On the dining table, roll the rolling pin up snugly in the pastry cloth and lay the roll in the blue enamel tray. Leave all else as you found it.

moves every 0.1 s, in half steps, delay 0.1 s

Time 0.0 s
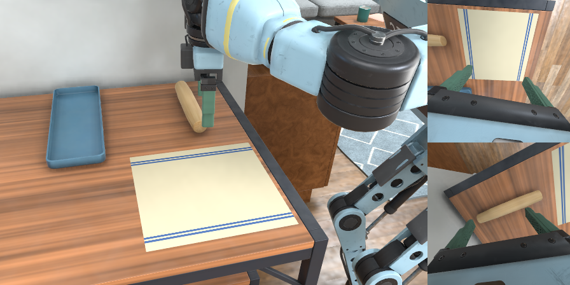C534 R494608515500600500509500400110e547562569 L499596421500600500509500400110e545550359

hold
B500502501
B499507505
B498515511
B498522516
B497527519
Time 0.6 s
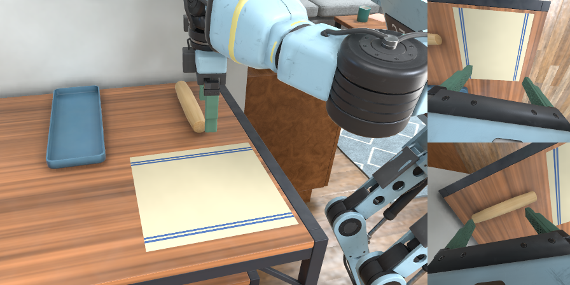C534 R493608505500600500512500401110e545562561 L501596412500600500511500401110e549550351

B497531521
B496532523
B496532523
B497531522
B497527519
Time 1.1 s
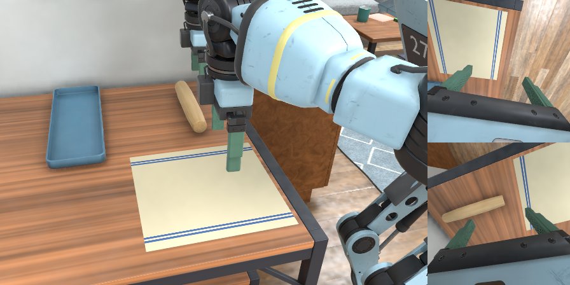C534 R493608476500600500520500402110e540562537 L509596383500600500520500402110e562550328

B497522516
B498515511
B499508506
hold
hold
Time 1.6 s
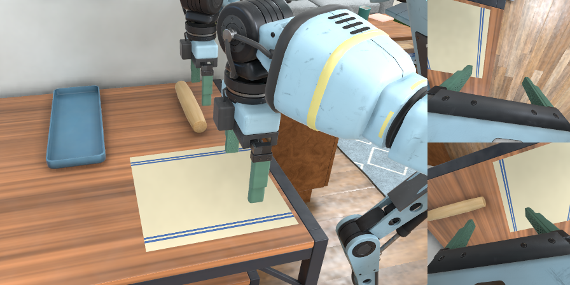C534 R494608464500600500523500403110e539562526 L513596372500600501523501403110e568550318

hold
hold
hold
hold
hold
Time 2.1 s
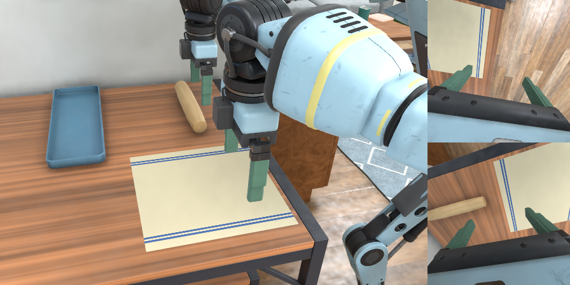C534 R494608464500600500523500403110e539562527 L513596372500600500523500403110e568550318

R497504522500522500497 L508500467
R494508544500542500494 L516500436
R493508552500550500500 L517500430
R493508552500552500497 L513500443
R491510551500552500500 L508500469
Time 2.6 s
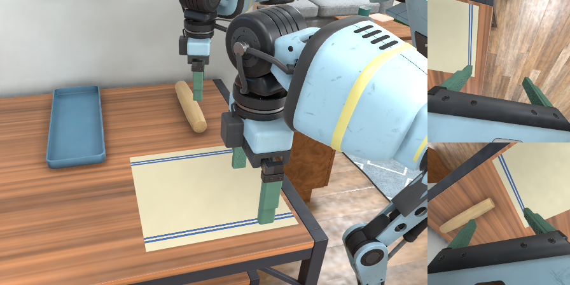C534 R493610475500600500488500401101e543562533 L516596359500600501523501403110e575551309

R491510551500550500497 L503500490
R493508552500550500500
R493510552500550500496
R493510552500550500500e519492525
R494508550500550500497
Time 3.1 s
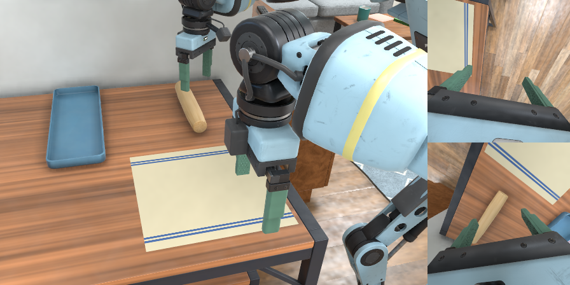C534 R491613489500600500444500417094e549562539 L517596358500600500523500403110e575551308

R491508551500550500500
R491510551500550500497
R493510552500550500500
R494508550500550500497
R493510552500550500500
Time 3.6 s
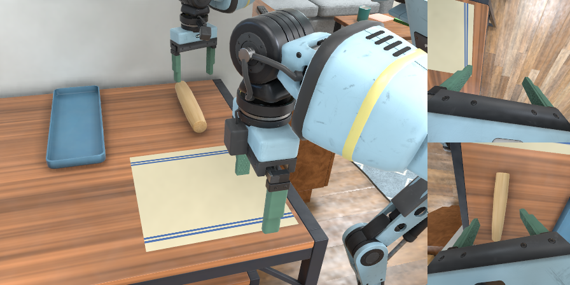C534 R489615503500600500412500453085e554561545 L517596358500600500523500403110e575551308

R492508547500546500500
R496504530500530500500
hold
R500500500
hold
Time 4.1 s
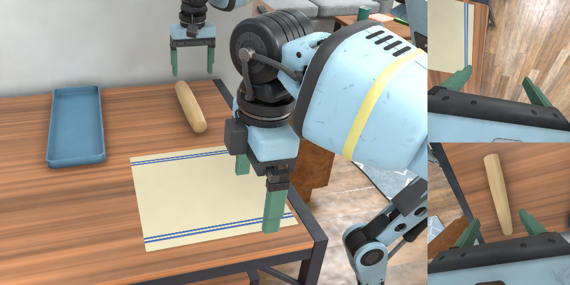C534 R488616509500600499403500474085e556561546 L517596358500600500523500403110e575551308

R498506500
R496530498
R493556495502500500500
R493570495e492518487
R493570495
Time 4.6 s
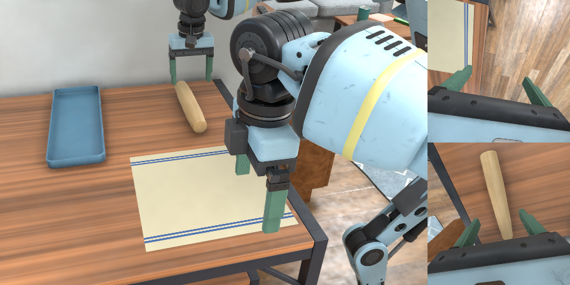C534 R487627508500600500403501474085e554564544 L517596358500600500523500403110e575551308

R494560497
R500556498500498500500
R500552500
R500548500
R500534500
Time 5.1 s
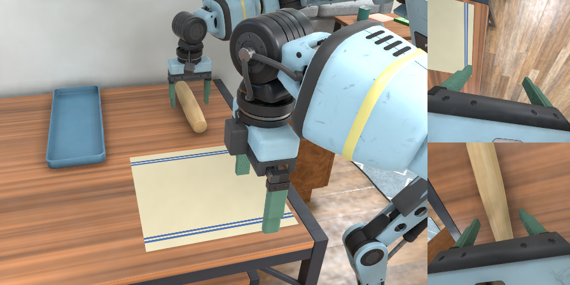C534 R486642508500600501404500473085e553570541 L517596358500600500523500403110e575551308

R500518500
R500506500
hold
R500500500500500500460
R500500500500500500460
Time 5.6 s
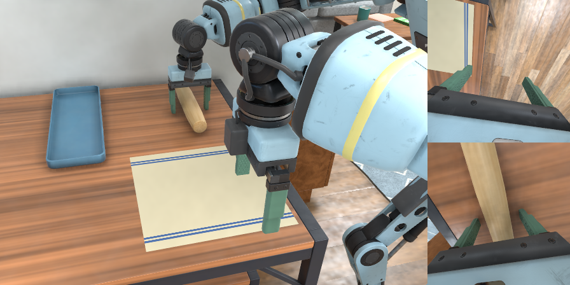C534 R486644508500600501404500473081e553571541 L517596358500600500523500403110e575551308

R500500500500500500460
R500500500500500500460
R500500500500500500460
R500500500500500500490
R500500500500500500490
R500500500500500500490
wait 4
R500466500
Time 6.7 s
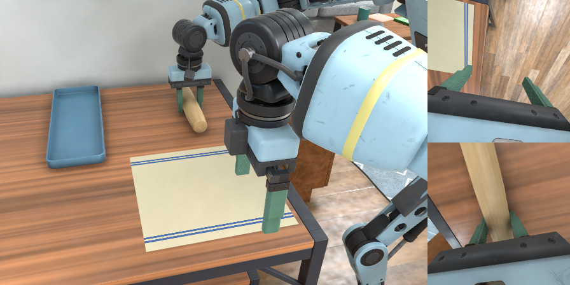C534 R486644508500600501404500473044e553571541 L517596358500600500523500403110e575551308

R500434498
R501424492
R506436483
R511450459
R519468434e487492490
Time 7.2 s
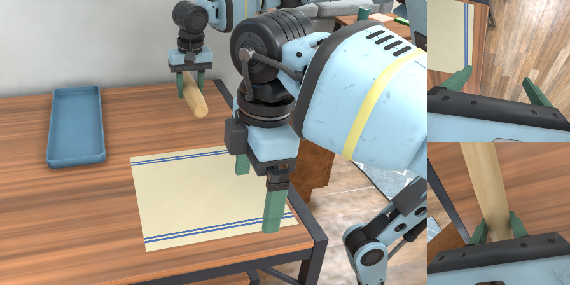C534 R487629505500600501404500473044e553566543 L517596358500600500523500403110e575551308

R525484415500500500500
R528494405
R531500401
R531500397
R531498399e469514456
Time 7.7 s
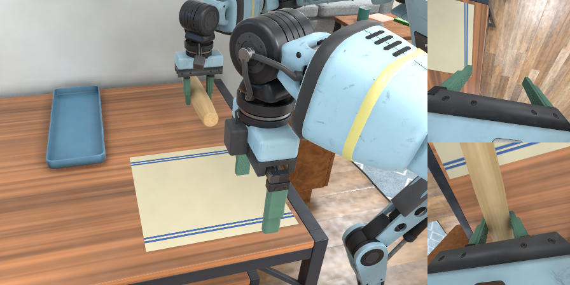C534 R494626481500600501404500473044e547570535 L517596358500600500523500403110e575551308

R529498399498500500500
R529498401
R531498399
R529498399
R529500401
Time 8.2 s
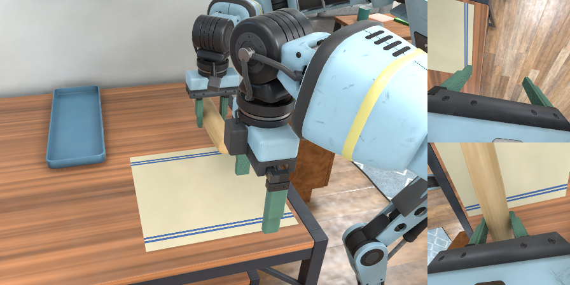C534 R503626453500600500404500473044e539575518 L517596358500600500523500403110e575551308

R528506411e478514435
R524514420e484512439
R521520428e489516442
R520522436e493518447
R511514461e496510469
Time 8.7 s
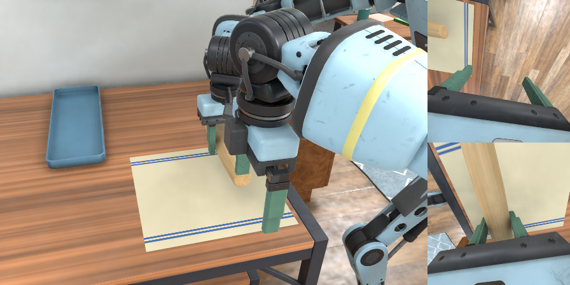C534 R509630431500600500404500473044e535579502 L517596358500600500523500403110e575551308

R504504486
R500498500
hold
hold
hold
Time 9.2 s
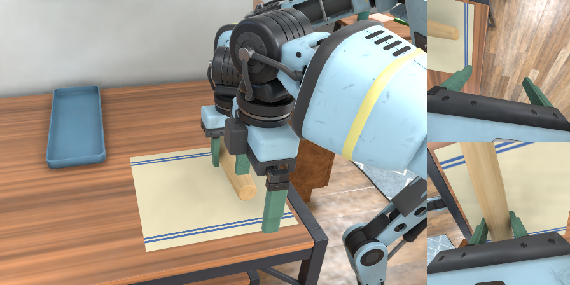C534 R510631427500600500404500473044e535580500 L517596358500600500523500403110e575551308

R494518499
R488538496
R490544497500502500500
R492538497
R496532498
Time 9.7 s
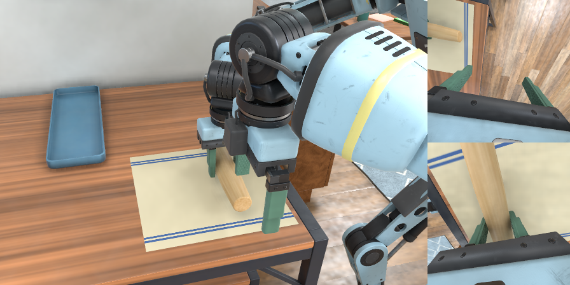C534 R508640427500600500403500474044e536583498 L517596358500600500523500403110e575551308

R498524500
R500516500
R502510500
hold
hold
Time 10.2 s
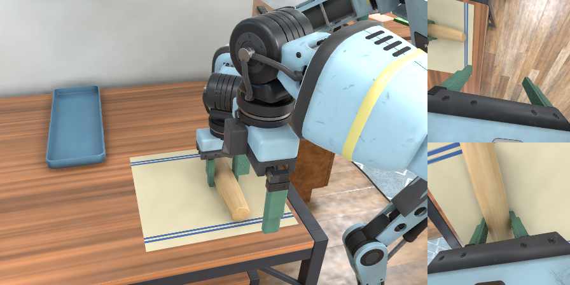C534 R508644427500600500403500474044e537585498 L517596358500600500523500403110e575551308

hold
R500502500498500500523
hold
hold
hold
R500482500
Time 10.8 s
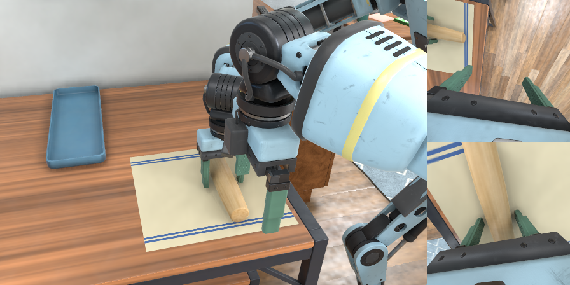C534 R508645427500600500403500474067e537585498 L517596358500600500523500403110e575551308

R500448502e487474504
R504428502
R514432504
R533454508500500500496
R555482515
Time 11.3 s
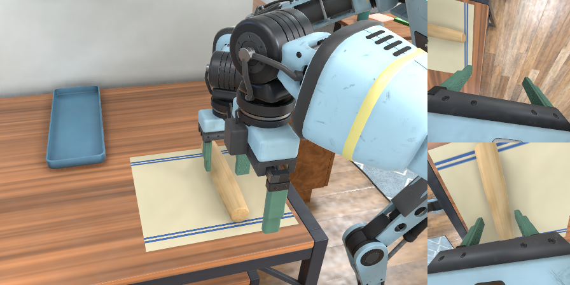C534 R510630427499600499403499474067e535580502 L517596358500600500523500403110e575551308

R572506519502500498475
R578516522e518516533
R568524519500500500477e516516528
R553534515e517518522
R539544509
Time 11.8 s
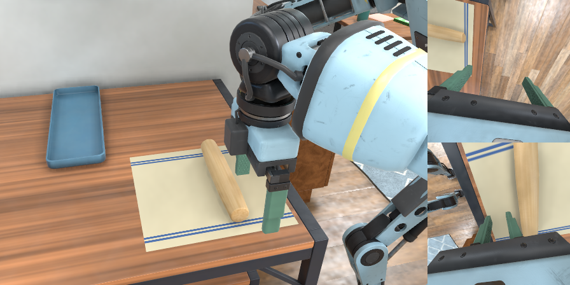C534 R528634432499600500403499474026e540584509 L517596358500600501523500403110e575551308

R526550505
R514542504
hold
R500504500
hold
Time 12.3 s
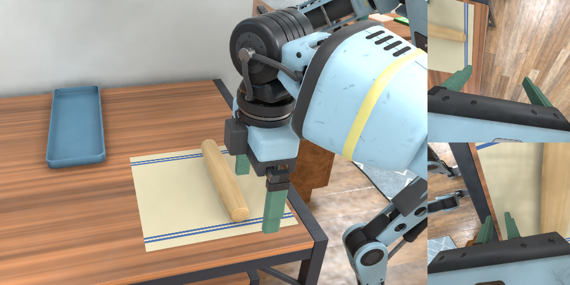C534 R533643434499600500403499474026e543588510 L517596358500600500523500403110e575551308

hold
R500502500
R502504500
R502506500
R500508500
R500510500
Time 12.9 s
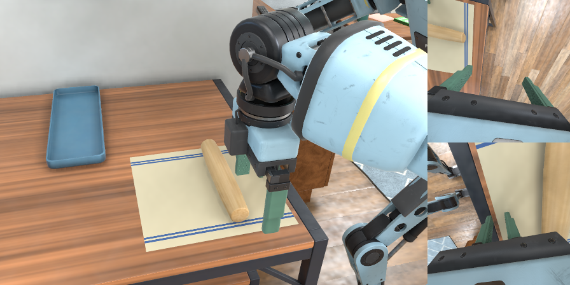C534 R533644434500600500403500474026e543588510 L517596358500600500523500403110e575551308

R500510500
R500510500
R500510498
R500500500
hold
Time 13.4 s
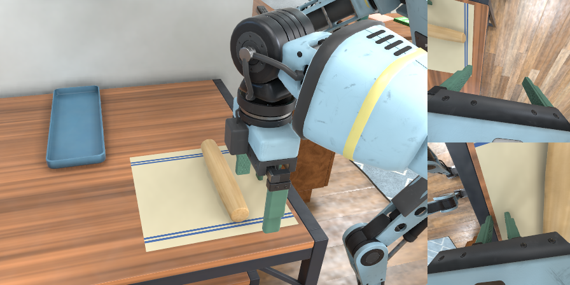C534 R533645434499600500403499474026e544589510 L517596358500600500523500403110e575551308

hold
hold
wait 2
R500504500
R500506500500500500474
hold
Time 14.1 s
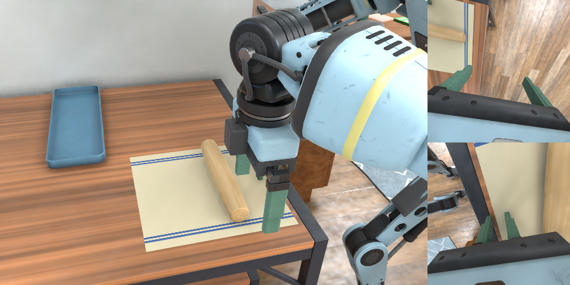C534 R533645434499600500403499474019e544589510 L517596358500600500523500403110e575551308

R502506500500500498500
hold
hold
hold
hold
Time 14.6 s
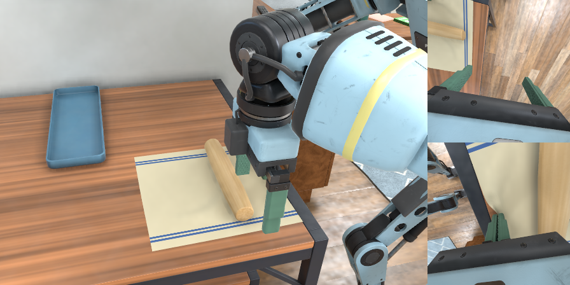C534 R533645434499600500403499474001e544589510 L517596358500600500523500403110e575551308

hold
R498492500
R490478497
R477456493
R467442492
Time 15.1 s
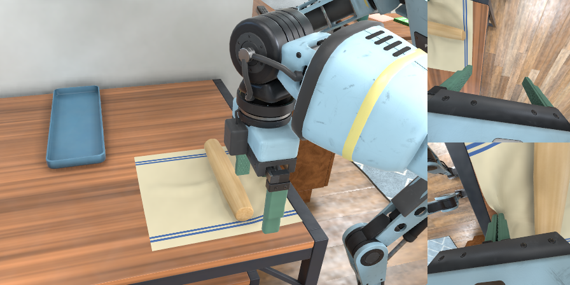C534 R531640433500600500403500474001e542587509 L517596358500600500523500403110e575551308

R453444488
R444454485
R436470484e477472473
R430482481e478474469
R430496481
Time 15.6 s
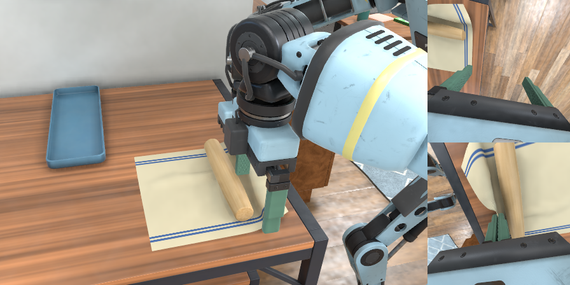C534 R515629429500600500403500474001e536580503 L517596358500600500523500403110e575551308

R436508482
R444516485
R451524488
R463530489
R475530493500500502518
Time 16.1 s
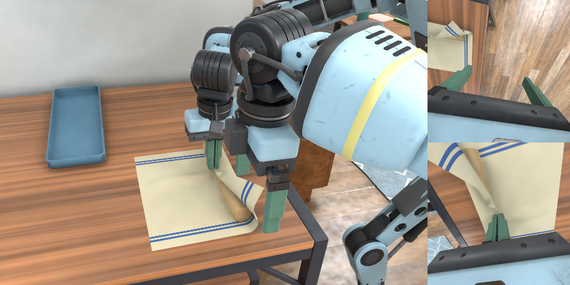C534 R501634425500600500403500474001e534580494 L517596358500600500523500403110e575551308

R486522496
R494510497
R494510499
R490512499
R490518497
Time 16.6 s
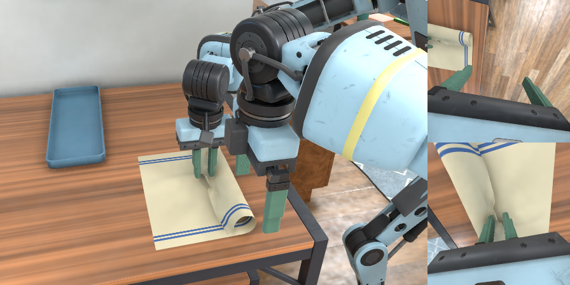C534 R497638424500600500403500474019e534581492 L517596358500600500523500403110e575551308

R492522497
R496526498
R496522499
R488506496
R480486495
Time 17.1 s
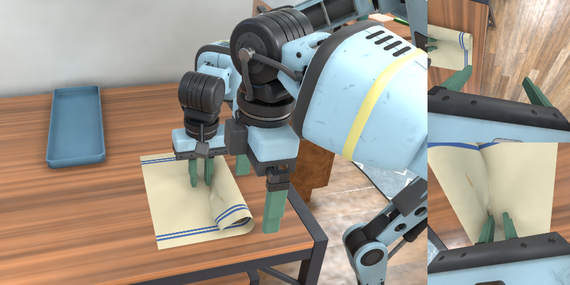C534 R495643423500600500403500474019e535582489 L517596358500600500523500403110e575551308

R486458496e488474498
R506440501e486470512
R533440510
R556458517
R572482521
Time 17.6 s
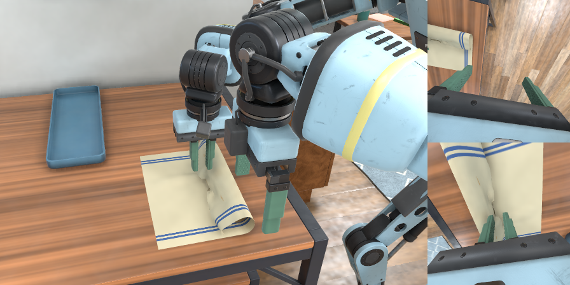C534 R500630425499600500403499474019e533578495 L517596358500600500523500403110e575551308

R574504520
R547510512
R518504504
hold
hold
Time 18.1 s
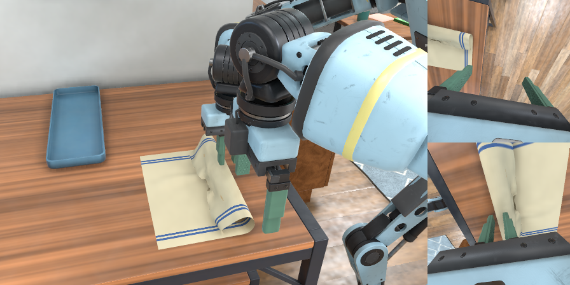C534 R510631427499600500403499474019e536580500 L517596358500600500523500403110e575551308

R498516500
R494530499
R490524497
R483508494
R467508490
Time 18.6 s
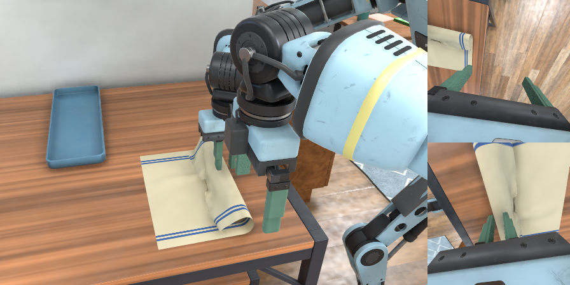C534 R508634427499600500403499474020e536581499 L517596358500600500523500403110e575551308

R451508486e488488470
R442506482e487484464
R442506484e489486460
R442512484e492490457
R444514485e492490455
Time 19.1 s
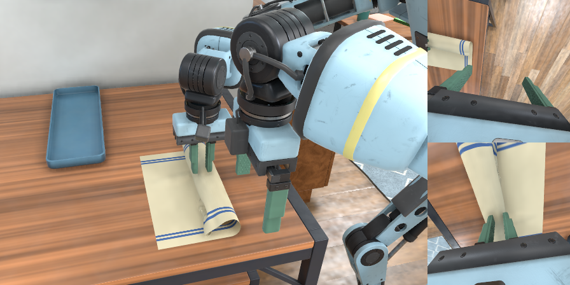C534 R493634423500600500403500474019e533577489 L517596358500600500523500403110e575551308

R457516488
R473512492
R486490496
R500470500
R524468505
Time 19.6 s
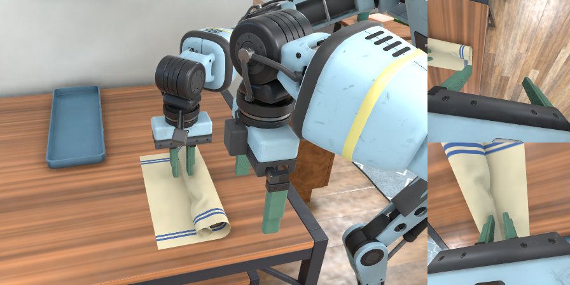C534 R487632421500600500403500474019e531575484 L517596358500600500523500403110e575551308

R545482512
R555498515
R553504515
R533506510
hold
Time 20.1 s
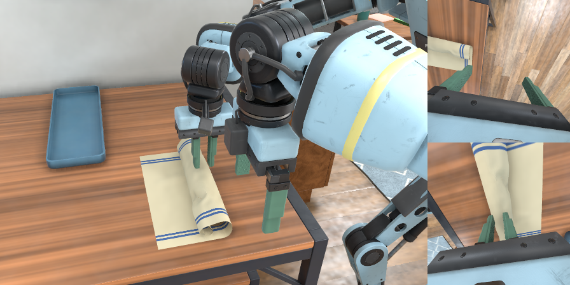C534 R498631424499600500403499474019e533578493 L517596358500600500523500403110e575551308

hold
hold
R504516501
R504528501e502506500
R496524499
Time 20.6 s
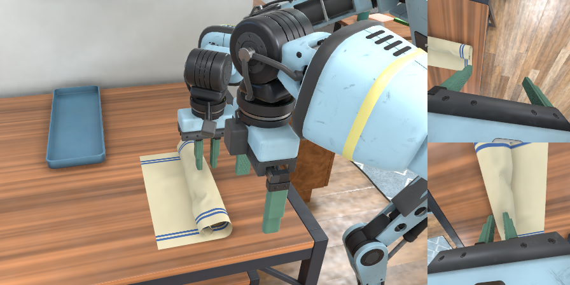C534 R499634424499600500403499474019e534579493 L517596358500600500523500403110e575551308

R482510496
R467510492
R449510487
R444508485
R444506485
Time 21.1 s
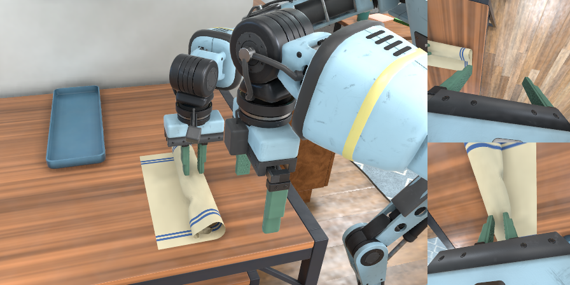C534 R489634422500600500403500474020e532577486 L517596358500600500523500403110e575551308

R455508488
R471506492
R486494496
R498480500
R516476504
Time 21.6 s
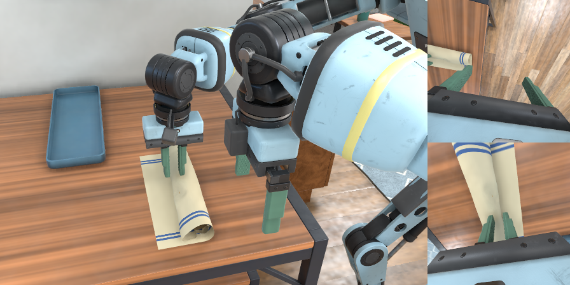C534 R482632420500600500403500474019e531574480 L517596358500600500523500403110e575551308

R533484508e500500534
R541498511e501506536
R539506511
R523506507
hold
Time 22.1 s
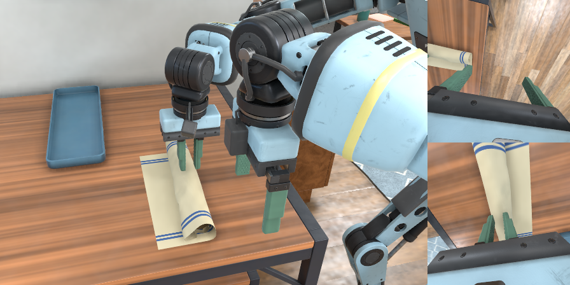C534 R491631422499600500403499474019e532576488 L517596358500600500523500403110e575551308

hold
hold
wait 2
R502500500 B500499501
R504500502 B501498503
R503502506500502500500 B501497505
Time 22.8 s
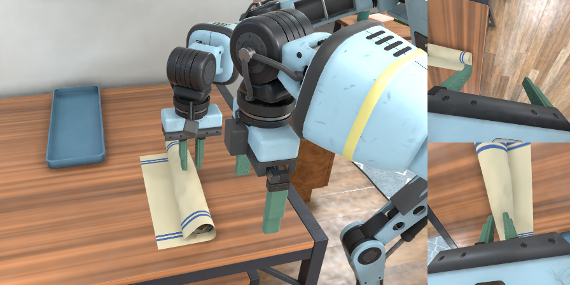C534 R491630422499600500404499474019e531576488 L517596357500600500524500403110e576551308

R503502508 B501496506
R507500509500504500500 B502494508
R509500509500506500500 B503493511
R507502511500506498500 B503492513
R508500513500506498500 B503491514
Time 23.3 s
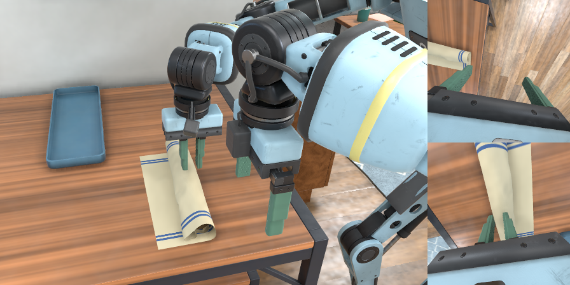C534 R491631422500600500403500474019e528577490 L517596356500600501527500404110e578551309

R512498514500506500500 B503490515
R512500516500506500500 B504489517
R512502518500506500500 B504488518
R514502518500508500500 B505487519
R516500518500508500500 B505486520
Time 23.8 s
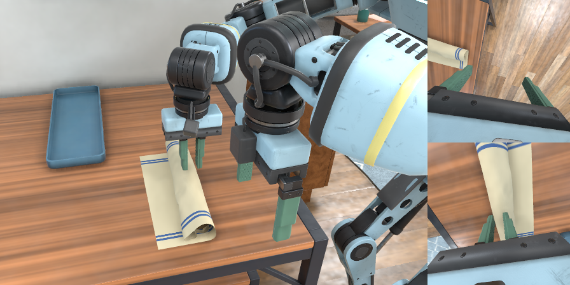C534 R491631422500600500403500474019e521578494 L519596354500600501533500406110e582551311

R514498520500508500500 B505486522
R513500522500510500500 B505485523
R518500520500510500500 B505485523
R518502520500510498500 B506485523
R518500520500510498500 B506484524
